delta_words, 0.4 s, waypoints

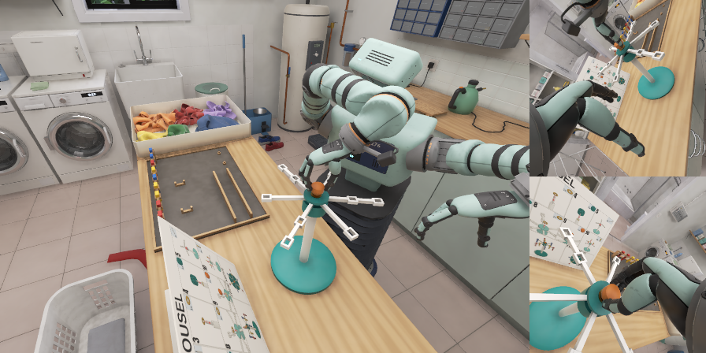R 126 351 434, -1 100 1, -99 -1 14, 23, tips 13 20 105, 18 56 106, 4 56 105. L 332 339 285, 0 100 -1, 97 0 -22, 81, tips 13 10 103, 18 -89 104, 3 -90 105. Base. Camera 647, 1 60 80, 100 -2 0

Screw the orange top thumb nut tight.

R up 1 near 2 ccw 5 open 1t500499500i500501500m500501500 L near 1t500500500 B500500500
